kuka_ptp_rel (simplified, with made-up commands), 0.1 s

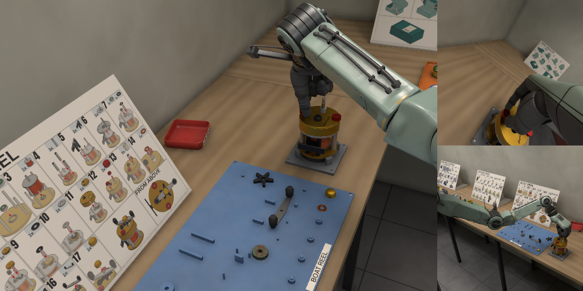R joints -4 47 57 -31 -82 55, 836 -46 124, 1 -1 -100, 60 -80 2, 2, tips 12 40 148, 24 70 150, 8 53 87, -14 50 77. Torso joints 623. Base. Camera 185 474 635, 73 -33 -60, -46 -88 -8

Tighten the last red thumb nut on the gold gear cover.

GRIP(0.2)
SET_thumb({thumb_x 0.3, thumb_y -0.9, thumb_z 0.1})
